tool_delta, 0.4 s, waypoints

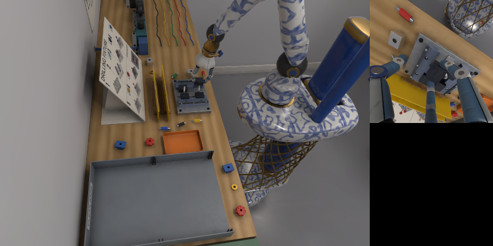R 130 821 906, -14 99 5, 15 7 -99, 64, tips 0 -61 147, 26 14 153, -26 13 153. Base. Camera 910, 6 79 61, 100 -7 0

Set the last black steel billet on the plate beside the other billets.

R502501511500500500485t500500500i490498498m508499499 B500500500
